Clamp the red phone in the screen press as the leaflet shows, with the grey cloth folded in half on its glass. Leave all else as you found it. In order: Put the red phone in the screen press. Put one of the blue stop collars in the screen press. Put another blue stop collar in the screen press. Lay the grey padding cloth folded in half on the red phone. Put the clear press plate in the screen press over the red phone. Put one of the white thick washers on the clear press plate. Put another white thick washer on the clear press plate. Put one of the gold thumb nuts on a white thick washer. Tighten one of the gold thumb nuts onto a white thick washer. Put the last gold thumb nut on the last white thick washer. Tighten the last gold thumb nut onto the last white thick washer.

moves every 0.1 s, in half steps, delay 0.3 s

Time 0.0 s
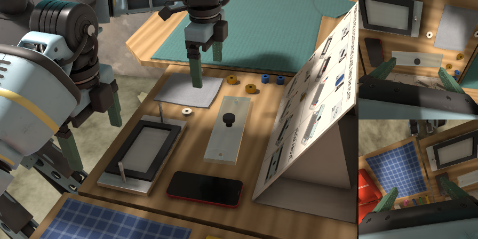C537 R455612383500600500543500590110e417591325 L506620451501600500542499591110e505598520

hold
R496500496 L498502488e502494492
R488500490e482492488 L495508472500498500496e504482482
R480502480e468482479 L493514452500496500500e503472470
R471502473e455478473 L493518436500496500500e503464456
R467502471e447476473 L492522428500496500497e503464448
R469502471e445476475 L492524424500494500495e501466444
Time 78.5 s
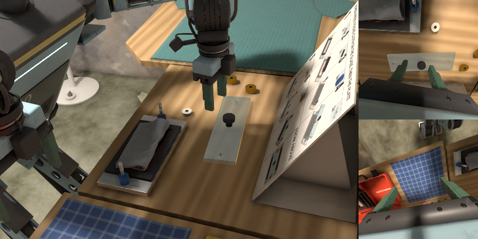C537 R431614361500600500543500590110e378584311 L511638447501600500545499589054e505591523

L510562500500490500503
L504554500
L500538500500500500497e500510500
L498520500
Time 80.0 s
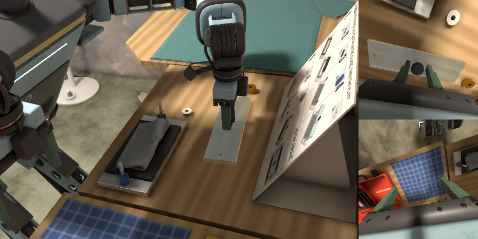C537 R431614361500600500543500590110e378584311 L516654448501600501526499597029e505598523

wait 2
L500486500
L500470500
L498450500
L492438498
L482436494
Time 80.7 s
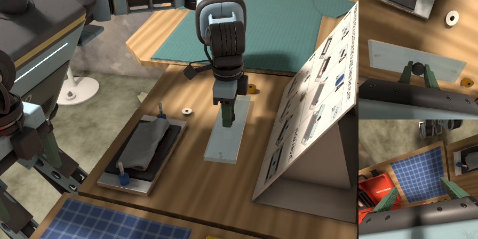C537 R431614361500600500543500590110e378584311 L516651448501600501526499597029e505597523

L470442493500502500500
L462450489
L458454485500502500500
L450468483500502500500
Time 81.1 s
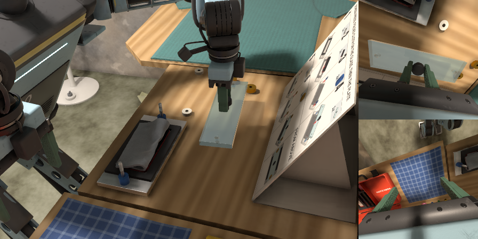C537 R431614361500600500543500590110e378584311 L513639447501600501526499596029e505591522

L446478483500504500500
L442488481e501484476
L439496477500504500500
L437500475
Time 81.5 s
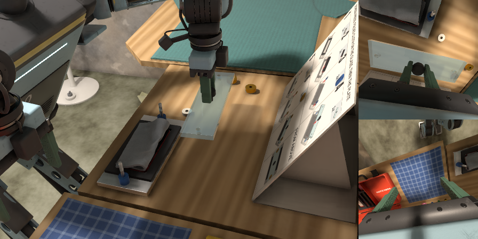C537 R431614361500600500543500590110e378584311 L502631444501600501528499596029e505588519

L437500475500504500500
L437500477
L437502477
L438502479500504502500
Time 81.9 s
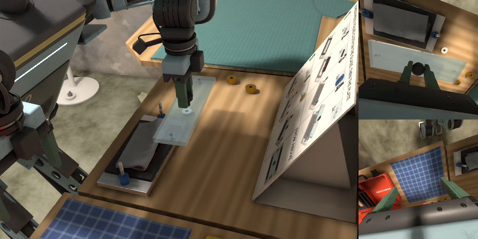C537 R431614361500600500543500590110e378584311 L490631439502600501530499595029e506586514

L440502479
L442508479498504500500
L448514481e495496458
L460516487500502500500
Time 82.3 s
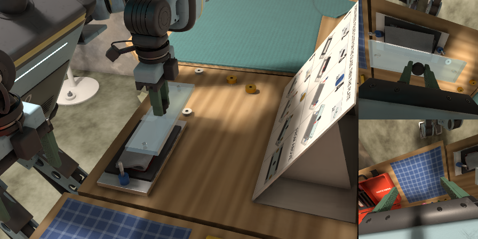C537 R431614361500600500543500590110e378584311 L475632434501600501533499595029e506586503

L474512491
L486508496
hold
hold
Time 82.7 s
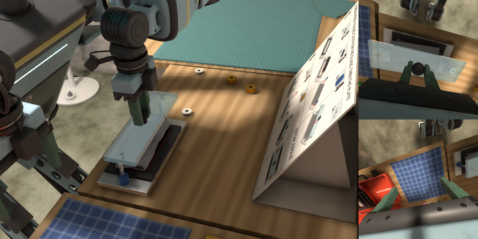C537 R431614361500600500543500590110e379584311 L466635431502600500534499594029e505586496

hold
L500498498
L500500498
L500502498
L500502500
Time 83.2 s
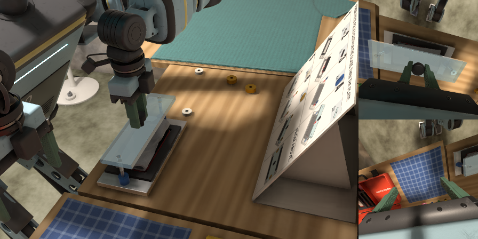C537 R431614361500600500543500590110e379584311 L466636431501600500534499594029e505586495

L498504500
L498504500
L498504500
L500504500
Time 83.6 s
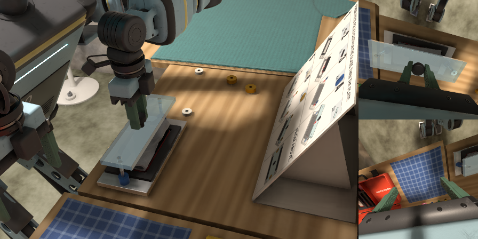C537 R431614361500600500543500590110e379584311 L466636430501600500534499594029e505587495

L500506500
L500506500
hold
hold
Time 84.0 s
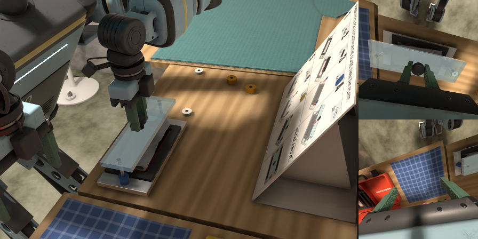C537 R431614361500600500543500590110e379584311 L466638430501600500534499594029e505587495

hold
L500500498
L502504498
L502508500
L500508500
L500510500
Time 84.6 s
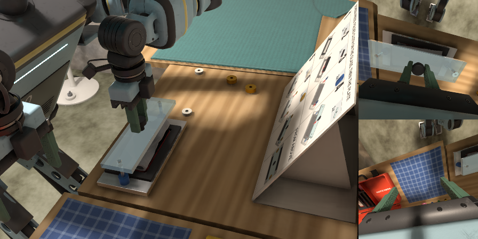C537 R431614361500600500543500590110e379584311 L466638430501600500534499594029e505588495

L500510500
L500510502
L500510502
L500510500
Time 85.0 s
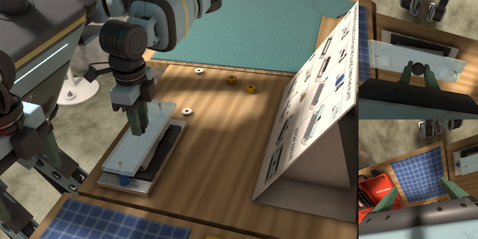C537 R431614361500600500543500590110e379584311 L466641430501600500534499594029e505590495

L500510500
L500510500
L500510500
L500506500
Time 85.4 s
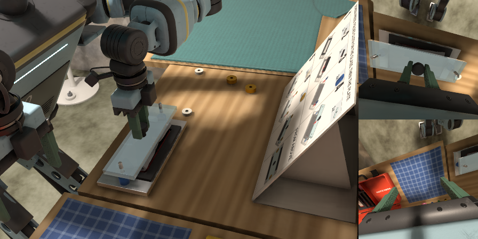C537 R431614361500600500543500590110e379584311 L466643430501600500534499594029e506591495

L500504500
hold
hold
hold
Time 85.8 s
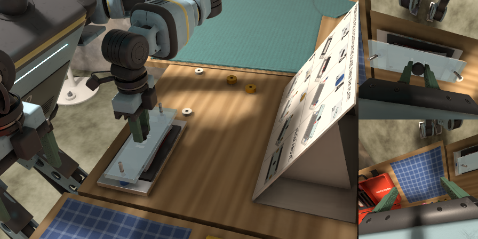C537 R431614361500600500543500590110e379584311 L466645430501600500534499594029e506592495

L500502500
L500504500
L500504500
L500506500
hold
